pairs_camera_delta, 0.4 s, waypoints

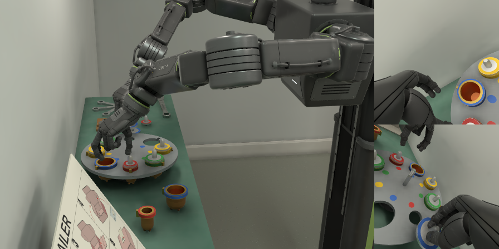R -164 -12 1395, -1 92 39, -76 25 -59, 4, tips 13 30 104, 20 46 105, 5 47 105, -8 34 48, -18 34 44. L -172 67 1172, -1 92 40, 93 -13 33, 51, tips 13 -7 105, 20 -70 106, 5 -70 105, -8 -33 56, -18 -32 50. Base. Camera 1419, 1 -92 -39

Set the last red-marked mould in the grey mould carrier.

R: position x=-27 y=+51 z=-136 rotation rx=+0.0 ry=-15.6 rz=-6.6 grip=-4 thumb thumb_x=+0 thumb_y=+8 thumb_z=-2 index index_x=-1 index_y=-4 index_z=-1 middle middle_x=-1 middle_y=-5 middle_z=-3 ring ring_x=+0 ring_y=+0 ring_z=-1 little little_x=+0 little_y=+0 little_z=+0 | L: position x=+78 y=+69 z=-111 rotation rx=-0.2 ry=-22.1 rz=-10.0 grip=-6 thumb thumb_x=+0 thumb_y=-3 thumb_z=-1 index index_x=-1 index_y=+2 index_z=+0 middle middle_x=+0 middle_y=+2 middle_z=+0 ring ring_x=+0 ring_y=-1 ring_z=+0 little little_x=+0 little_y=-1 little_z=+0 | base forward=+0 left=+0 turn_left=+0.0
